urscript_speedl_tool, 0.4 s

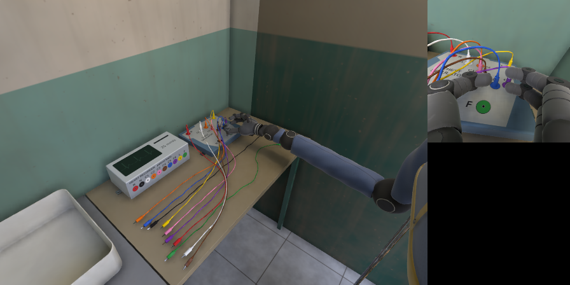R 63 696 1103, -74 17 65, 63 -15 76, 22, tips 0 -23 159, 15 20 160, -15 22 160. Base. Camera 778, -1 60 80, 100 2 0

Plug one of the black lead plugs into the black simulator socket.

speedl(in_tool([0.075, 0.056, -0.090, -0.15, -0.46, -1.07]), a=5)
rq_move(221)
set_thumb([0.000, 0.000, 0.000])
set_index([0.000, 0.000, 0.000])
set_middle([0.000, -0.002, 0.000])
set_base([0.000, 0.000, 0.000])
